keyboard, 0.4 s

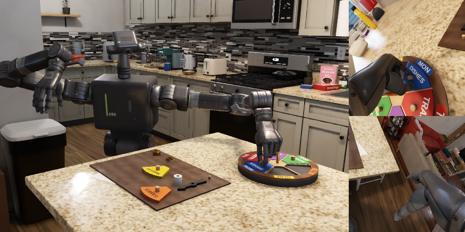R -465 291 1329, 0 100 0, -20 0 -98, 96, tips 15 -12 123, 21 106 124, 4 106 125, -13 107 122, -28 104 102. L 311 435 1151, -3 100 -1, -14 0 99, 14, tips 15 -26 124, 15 -66 125, 6 -44 65, -10 -42 57, -22 -41 52. Base. Camera 484, 0 23 97, 100 -1 0

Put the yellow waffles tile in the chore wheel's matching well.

L> r3 z2 middle 0 -1 5 ring 0 1 5 little 0 0 3
